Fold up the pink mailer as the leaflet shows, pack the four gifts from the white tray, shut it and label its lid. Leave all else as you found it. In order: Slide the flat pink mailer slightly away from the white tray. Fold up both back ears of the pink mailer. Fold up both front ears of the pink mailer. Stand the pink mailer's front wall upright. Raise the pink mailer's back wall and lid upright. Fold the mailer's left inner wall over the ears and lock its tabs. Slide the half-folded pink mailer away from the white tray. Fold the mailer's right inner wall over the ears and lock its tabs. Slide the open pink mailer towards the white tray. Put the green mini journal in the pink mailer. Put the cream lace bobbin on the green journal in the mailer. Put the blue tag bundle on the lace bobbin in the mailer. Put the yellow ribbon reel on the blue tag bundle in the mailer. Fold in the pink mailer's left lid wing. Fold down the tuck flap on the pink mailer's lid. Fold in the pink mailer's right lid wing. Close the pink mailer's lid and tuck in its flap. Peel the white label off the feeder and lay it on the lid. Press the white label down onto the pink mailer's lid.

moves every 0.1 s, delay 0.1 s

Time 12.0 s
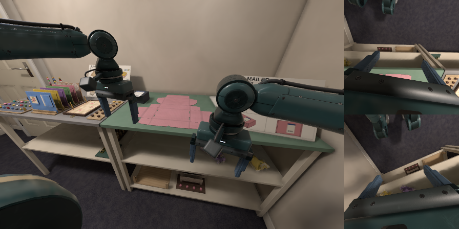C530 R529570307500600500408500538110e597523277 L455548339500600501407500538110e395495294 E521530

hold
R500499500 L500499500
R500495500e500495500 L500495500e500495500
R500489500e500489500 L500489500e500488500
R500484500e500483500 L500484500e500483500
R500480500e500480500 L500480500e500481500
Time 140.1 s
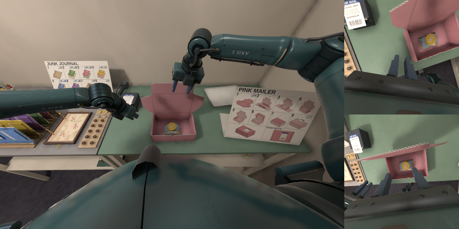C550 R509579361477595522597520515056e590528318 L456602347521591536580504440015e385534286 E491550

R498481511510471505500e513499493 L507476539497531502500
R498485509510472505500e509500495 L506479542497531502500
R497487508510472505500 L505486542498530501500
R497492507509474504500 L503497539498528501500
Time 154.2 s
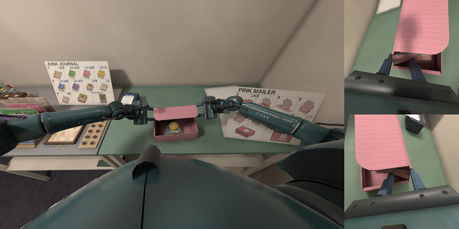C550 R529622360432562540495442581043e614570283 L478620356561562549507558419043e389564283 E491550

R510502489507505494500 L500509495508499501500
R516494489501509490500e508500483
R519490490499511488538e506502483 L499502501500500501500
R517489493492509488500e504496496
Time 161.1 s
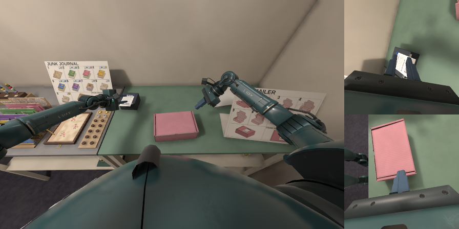C550 R534618366443582494490500599000e597574301 L428617387536552577505582442024e385560280 E491550

L485533489529500503500e509526493
L486532490529500503500
L489528489525501503500
L495515493514500502500
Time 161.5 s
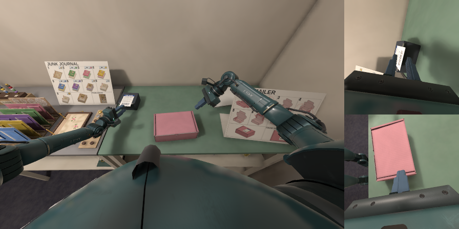C550 R534618366443582494490500599000e597574301 L421633383535518592500598481024e389572277 E491550

hold
hold
hold
hold
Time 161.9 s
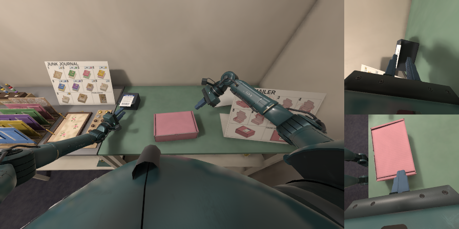C550 R534619366443582494490500599000e597574301 L420635381534511593499599489024e393577276 E491550

hold
L499499501
hold
hold
L501499507
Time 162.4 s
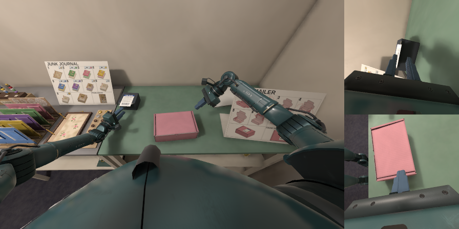C550 R534619366443582494490500599000e597574301 L420634382534511593499599489024e393577276 E491550

L501499515
L501500518501500500500
L501500517
L501499517
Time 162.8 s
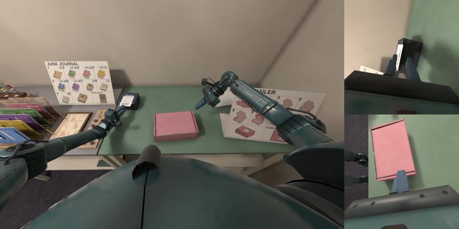C550 R534619366443582494490500599000e597574301 L421634388534510593499599490024e398578281 E491550

L500500516500499500500
L500500510
hold
hold
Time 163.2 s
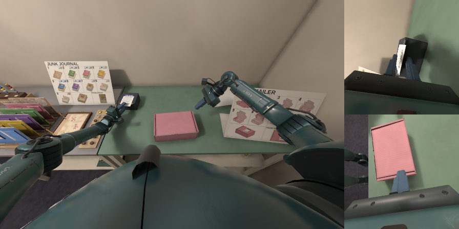C550 R534619366443582494490500599000e597574301 L421634393534510594500599490024e406579286 E491550

L500500500500500500476
hold
hold
hold
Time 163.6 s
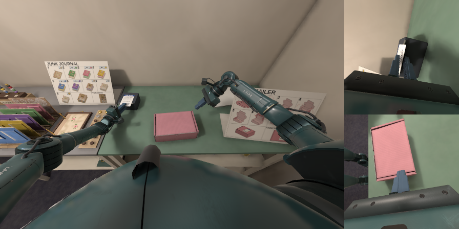C550 R534619366443582494490500599000e597574301 L421634393534510594500599490008e406579286 E491550

hold
hold
hold
hold
L501491496
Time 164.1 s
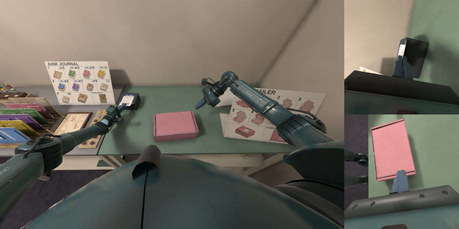C550 R534619366443582494490500599000e597574301 L421634393534509594500600491000e406579286 E491550

L504479490
L515470483499499500500
L525467481
L535469482500499500500e480502476
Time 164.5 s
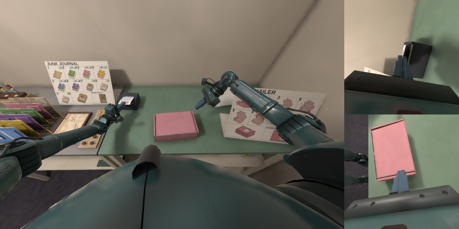C550 R534618366443582494490500599000e597574301 L424626389532510594500599489000e394574279 E491550

L542473485500498500500e492508483
L547476486500497500500e500507492
L550476484500497500500e504502503
L553479482500496500500e507499510
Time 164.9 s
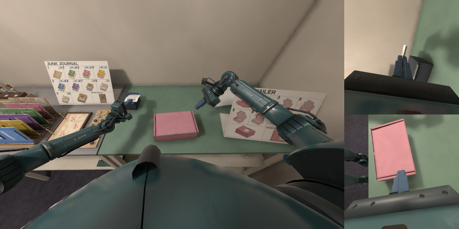C550 R534618366443582494490500599000e597574301 L441613382529511595501599489000e388576272 E491550

L555488479499496501500
L555496477498496501500e520504519
L554503475499496500500e526502524
L553509473500496500500e532505524
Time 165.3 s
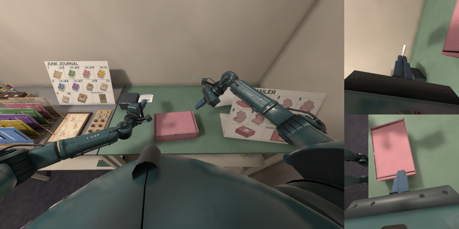C550 R534618366443582494490500599000e597574301 L465607372523513596501599487000e394577278 E491550

L552513472e536511519
L551516471500499500500e538517511
L549518471
L547519471
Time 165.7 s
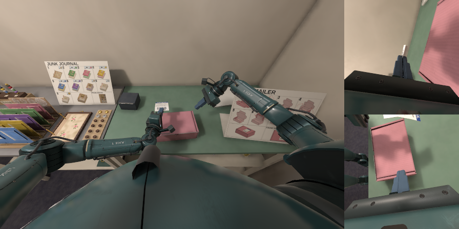C550 R534618366443582494490500599000e597574301 L491614358519513597502599487000e414584286 E491550

L547519470
L542516474
L524509486
hold
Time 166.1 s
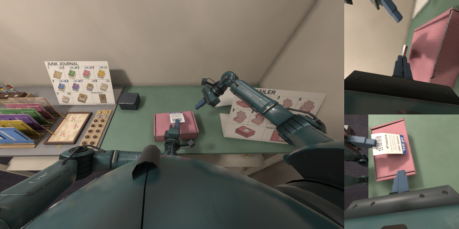C550 R534619366443582494490500599000e597574301 L508621347519513597502599487000e427591283 E491550

hold
L499500500
hold
hold
